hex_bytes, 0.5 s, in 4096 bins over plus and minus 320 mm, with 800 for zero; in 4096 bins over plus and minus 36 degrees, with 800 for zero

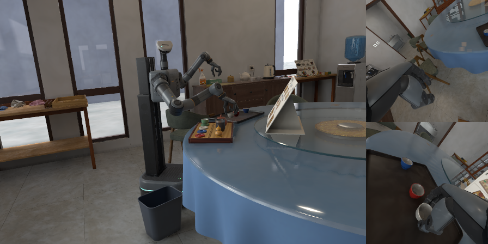R 329 410 1932, 0 100 0, 100 0 -7, 40, tips 17 17 123, 26 74 125, 6 73 124, -13 40 65. L 316 166 2614, -1 100 0, -98 -1 18, 22, tips 17 -28 123, 25 -66 125, 6 -66 124, -13 -40 67. Base. Camera 1212, -2 23 97, 100 7 0

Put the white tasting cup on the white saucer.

72E77A6A87FB7FF902BC58018088008007F77FE8007F87FE7FF8007E8800800800800800800C41800800800800800800800800800800800800800800800
